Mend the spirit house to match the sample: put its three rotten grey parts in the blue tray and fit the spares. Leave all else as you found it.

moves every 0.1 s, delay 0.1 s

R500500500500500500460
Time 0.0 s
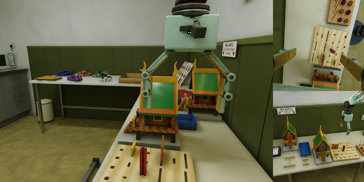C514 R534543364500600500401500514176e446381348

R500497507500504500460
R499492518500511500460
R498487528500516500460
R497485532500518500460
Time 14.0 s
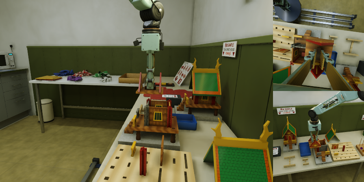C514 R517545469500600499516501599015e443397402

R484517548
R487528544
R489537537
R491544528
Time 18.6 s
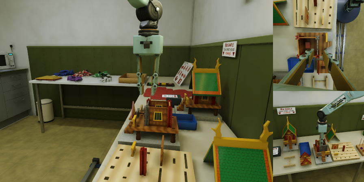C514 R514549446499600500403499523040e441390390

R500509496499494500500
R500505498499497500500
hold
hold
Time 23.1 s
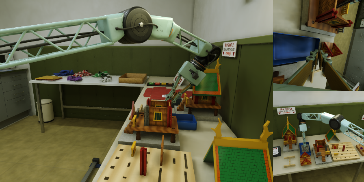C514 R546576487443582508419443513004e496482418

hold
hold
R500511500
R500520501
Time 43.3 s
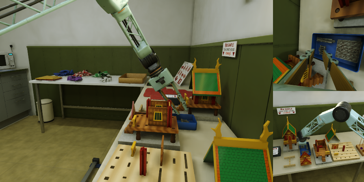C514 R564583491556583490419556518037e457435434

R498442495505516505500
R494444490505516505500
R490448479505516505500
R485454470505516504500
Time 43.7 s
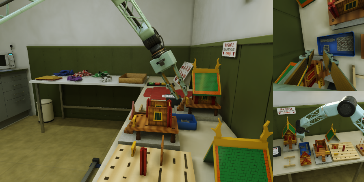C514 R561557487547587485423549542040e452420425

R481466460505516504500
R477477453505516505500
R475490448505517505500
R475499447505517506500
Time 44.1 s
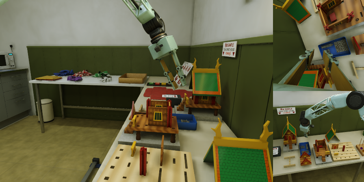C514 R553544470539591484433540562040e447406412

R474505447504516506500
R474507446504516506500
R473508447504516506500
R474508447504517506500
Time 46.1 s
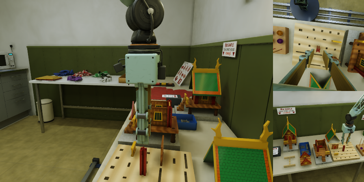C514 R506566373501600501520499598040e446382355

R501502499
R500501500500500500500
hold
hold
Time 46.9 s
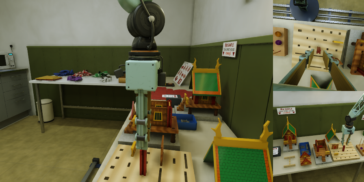C514 R506572373500600500520500598040e451385357

R500519500
R499512500500500500460
R499505500
R500503500
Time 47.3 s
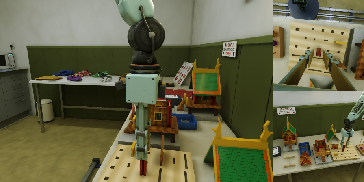C514 R506578373500600500520500598040e455388358

hold
hold
hold
hold
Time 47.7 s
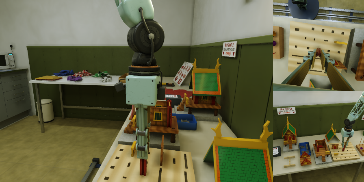C514 R506579373500600500520500598019e456389359

hold
R500485500
R500470502500499500500
R500458513500495500500
R503457526500491500500
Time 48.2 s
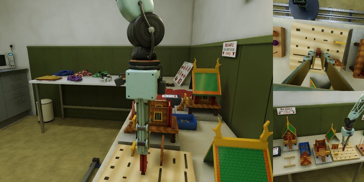C514 R506573374500600500520500598019e451385357

R503458537499489501500
R503462544500489501500
R504466548500489501500
R503468550501488500500
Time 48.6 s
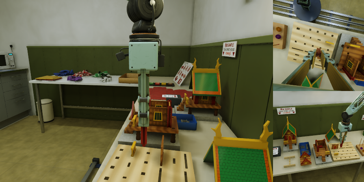C514 R507554390500600499504501600019e436378363

R504469551502488500500
R504470552502488500500
R504472552502488501500
R503474552502489501500
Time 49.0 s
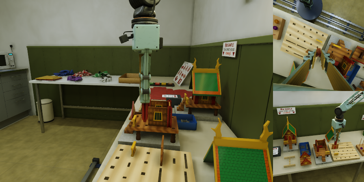C514 R508541410501600499487501599019e431377370

R503479548502490501500
R503487541501491500500
R502503526501494500500
R501517513502497500500
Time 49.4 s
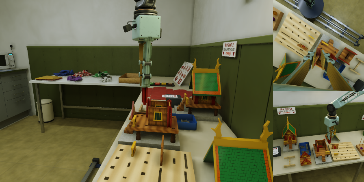C514 R509533428500600498473502596019e431379378

R501523505
R501519501
R500511500
R500506500
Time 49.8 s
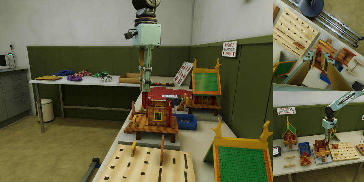C514 R509541430500600500472500596019e434381379

hold
hold
hold
R503500499
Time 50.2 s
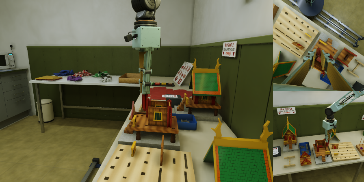C514 R509542430500600500472500596019e434382380

R506501499
R505502500
R503502502500501500500
R500501503499508499500
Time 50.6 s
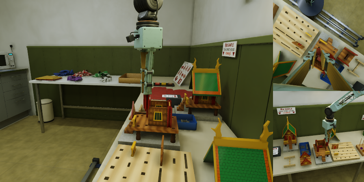C514 R511543430500600500472500596019e436382380

R500501503500515499500
R500501502500519500500
R501501501500519500500
R501501501500519501500
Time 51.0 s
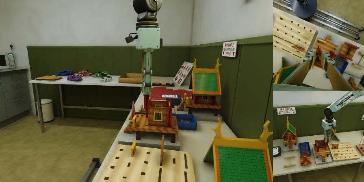C514 R511543431500600500497500600019e436383381

R501502501500518500500
R501504500500512500500
R500507499
R500514499
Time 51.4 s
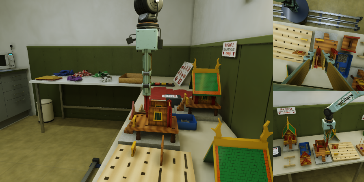C514 R512544432500600500515500599019e437384381

R500521499
R501526500
R500525500
R500519500
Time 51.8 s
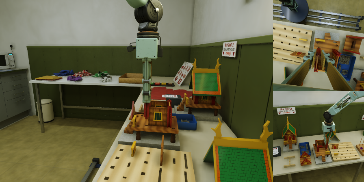C514 R512553431499600499514501599019e440387384

R500513500
R500507500
R500504500
hold
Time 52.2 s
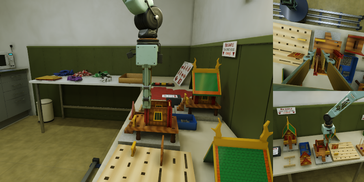C514 R512559431500600500514500599019e443389386

hold
R500500500500501500500
hold
hold
hold
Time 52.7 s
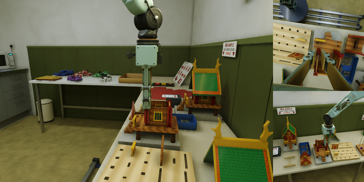C514 R512559431500600500515500599019e444389386

R500501500
R500502501501499500500
R500504501
R500505500
R500505500
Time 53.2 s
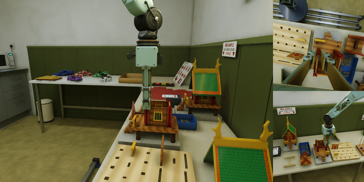C514 R512560431500600500514500599019e444390386

R500505500
R500505500
R500505500
R500503500
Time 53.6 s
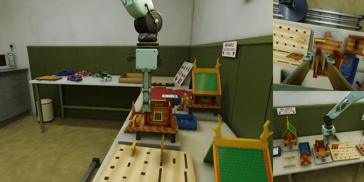C514 R512562431500600500514500599019e445391387

R500501500500500500521
hold
R500500500
hold
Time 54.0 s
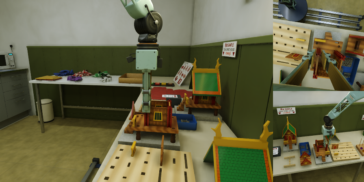C514 R512562431500600500514500599032e445391387

hold
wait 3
R500487500
R500473500
R500467499500495500500
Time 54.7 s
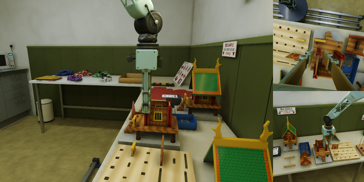C514 R512559431500600500514500599040e443388385

R501474497500488500500
R503482491500483500500
R504487485500481500500
R506495480499481501500
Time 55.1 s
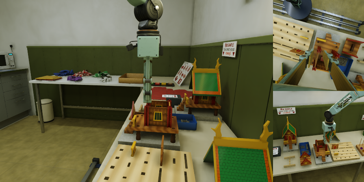C514 R513549429501600501496499600040e439384380

R507502479499481501500
R508507478499480500500
R507509479500480500500
R507511480500481500500
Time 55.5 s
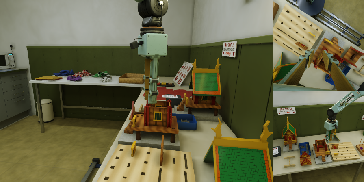C514 R516550420500600501468499595040e442384376

R507512480499481500500
R506512480499480499500
R506512481499480499500
R506512481499481500500
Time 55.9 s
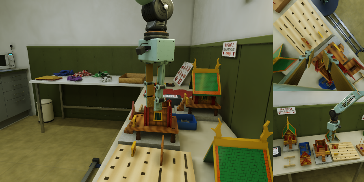C514 R519555412499600501442499581040e446386373

R506513482499481500500
R506514481500480499500
R505514482500480499500
R506514482500481499500
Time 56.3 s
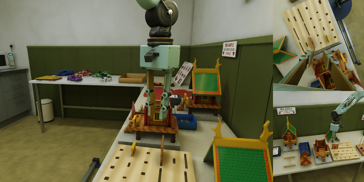C514 R521560404499600501421499561040e450388371

R506515483499481500500
R505515483499481500500
R505516484499481499500
R504516488500483499500
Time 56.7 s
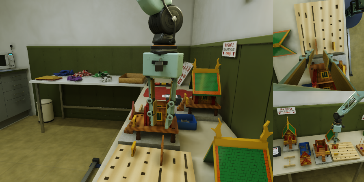C514 R524567397499600500407499537040e455391369

R502513493500487500500
R502508496499492500500
R501504498499496499500
hold
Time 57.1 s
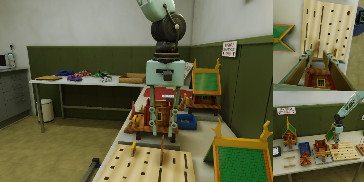C514 R525571394499600500402499520040e458393368

hold
hold
R499514500
R499527500
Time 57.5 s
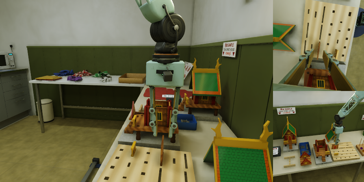C514 R525572394500600500402500520040e459394369

R500531500
R500521500500500500460
R500510500
R501504500
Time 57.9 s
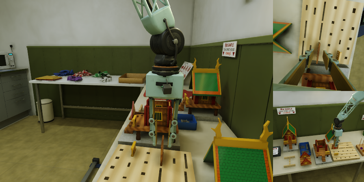C514 R524583394499600500402500520036e465399371

R500500500
hold
hold
hold
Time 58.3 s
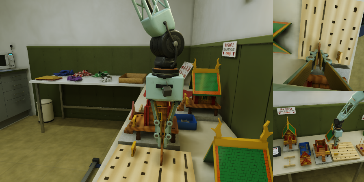C514 R525583394500600500402500520005e465399371

hold
R500485500
R500468500
R499451501
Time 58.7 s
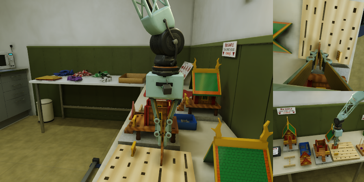C514 R524577394500600500402500520004e461396370

R500446502500499501500
R498443506
R497443511500499501500
R496447520
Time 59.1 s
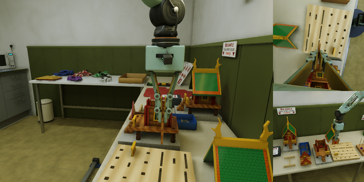C514 R524553396500600500402500519004e447384365

R495451528499499501500
R493459538
R491468546500499501500
R490480552501498501500
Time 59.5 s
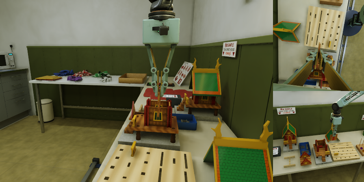C514 R521536411500600499402500517004e437380369

R489488556
R488495557501499501500
R488498556501499500500
R490504549
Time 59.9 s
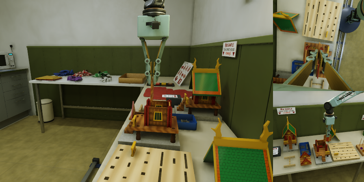C514 R516532431500600498401500516004e435381377

R492510538502499500500
R496514522
R498514508
R500511501
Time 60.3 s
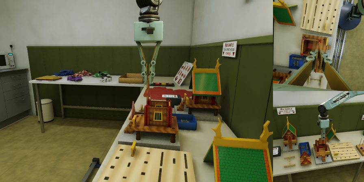C514 R514536444500600498401500515004e435385386

R500506499
R500502500
hold
hold
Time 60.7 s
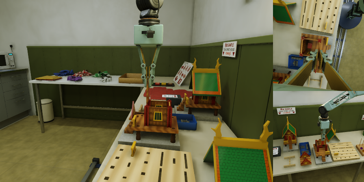C514 R514538444500600500401500515004e436385387

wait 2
R500501500
R500502499
R500503499500499500500
R500504500
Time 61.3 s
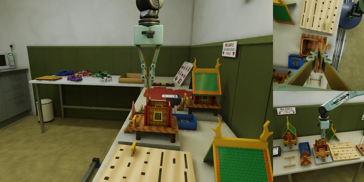C514 R514539444500600500401500515004e437386387

R500505500
R500505500
R500504500
R499504500
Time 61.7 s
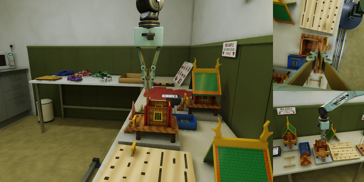C514 R514541444500600500401500514004e438386387

R499503500
hold
hold
R500511500
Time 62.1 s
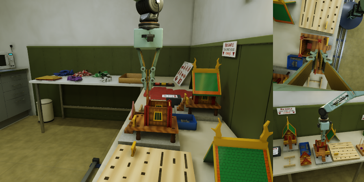C514 R514542444500600500401500514004e438386388

R500523500
R501531500
R500530500
R500529500
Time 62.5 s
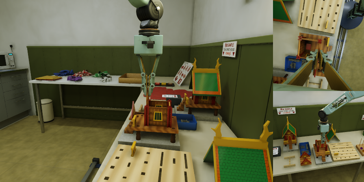C514 R514551444499600499401499514004e442391391

R500528500
R500521500
R500513500
R500507500
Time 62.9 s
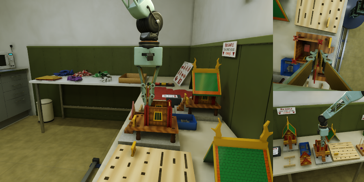C514 R514562444500600499401500514004e446395394

R500503500500500500534
R500501500
hold
R500500500
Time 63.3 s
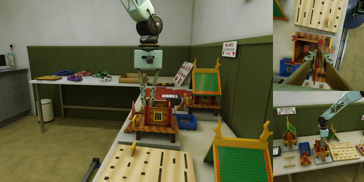C514 R514563444500600499401500514020e447395394

hold
hold
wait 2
R500486500
R499472498500501500500
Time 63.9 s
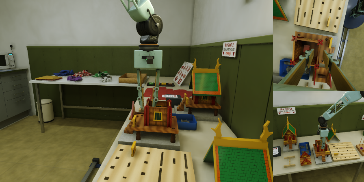C514 R514563444499600499401500514040e446394394

R495464488
R491469477500501500500
R485480463
R481491454500502501500
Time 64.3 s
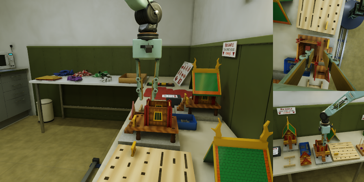C514 R511549437500600500401500515040e438385384

R480502450
R480510450499501501500
R481520454498501501500
R484531459498502501500
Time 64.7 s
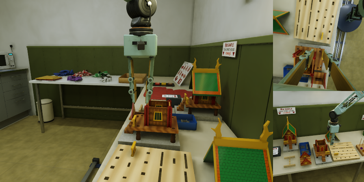C514 R503551417500600501401500517040e434380374

R488541469
R491547477
R494548486498501500500
R497545491499502500500
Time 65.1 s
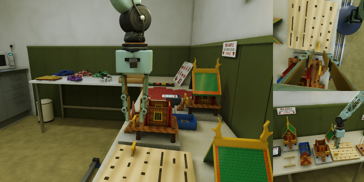C514 R498568405499600501402499519040e444386375

R498533496
R499520499
R499509500
R500505500
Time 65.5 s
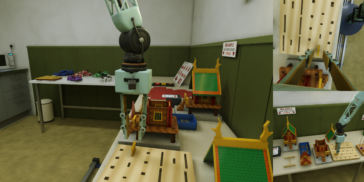C514 R498580403499600500402499520040e450391378

hold
hold
hold
hold
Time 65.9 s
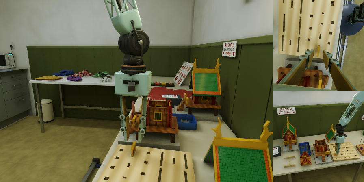C514 R498581403500600500402500520040e451391378

R500512500
R500524500
R501526500
R500518500500501499460
